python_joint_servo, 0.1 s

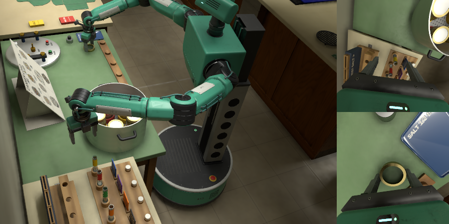R joints 84 61 -107 68 -85 68 -143, 629 -570 17, 0 0 -100, -50 -87 0, 73. L joints 115 43 -121 71 112 -84 -49, 702 393 266, 0 0 -100, -94 -33 1, 82. Torso joints 588. Base. Camera 698 1337 1392, -24 -66 -71, -97 22 12
right.servo_j([1.468, 1.064, -1.861, 1.195, -1.479, 1.195, -2.494])
right.gripper.move(0.073)
left.servo_j([2.015, 0.754, -2.119, 1.237, 1.954, -1.464, -0.862])
left.gripper.move(0.082)
torso.move(0.588)
base.move(0.000, 0.000, 0.000)

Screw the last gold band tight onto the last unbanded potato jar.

right.servo_j([1.484, 1.071, -1.857, 1.215, -1.485, 1.214, -2.490])
right.gripper.move(0.063)
left.servo_j([2.015, 0.755, -2.119, 1.238, 1.954, -1.464, -0.862])
